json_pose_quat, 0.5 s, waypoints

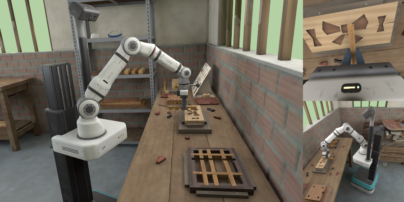R 441 449 110, 0 1 -100, 32 -95 -1, 15. Base. Camera 934 -837 554, -48 83 -28, 87 48 -5
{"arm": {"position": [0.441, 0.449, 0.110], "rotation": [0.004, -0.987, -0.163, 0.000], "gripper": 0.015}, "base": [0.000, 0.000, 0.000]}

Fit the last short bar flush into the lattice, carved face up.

{"arm": {"position": [0.566, 0.285, 0.110], "rotation": [-0.003, -0.985, -0.172, 0.000], "gripper": 0.000}, "base": [0.000, 0.000, 0.001]}
